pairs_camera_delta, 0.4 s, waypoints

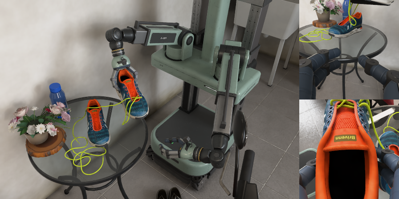R -112 -67 1392, 23 96 18, -90 28 -33, 73, tips 0 -48 146, 12 43 147, -12 42 146. L 68 202 1293, -85 -16 51, 50 -55 66, 29, tips 0 24 145, 12 -22 146, -12 -22 146. Camera 1758, 1 -77 -64

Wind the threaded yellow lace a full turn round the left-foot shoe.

R: position x=+21 y=-65 z=-93 rotation rx=-4.0 ry=-0.8 rz=-3.9 grip=-14 thumb thumb_x=+0 thumb_y=+26 thumb_z=-4 index index_x=+0 index_y=-23 index_z=-3 middle middle_x=+0 middle_y=-22 middle_z=-3 | L: position x=-1 y=+0 z=+1 rotation rx=+0.0 ry=-0.3 rz=-0.3 grip=+1 thumb thumb_x=+0 thumb_y=+0 thumb_z=+0 index index_x=+0 index_y=+1 index_z=+0 middle middle_x=+0 middle_y=+1 middle_z=+0
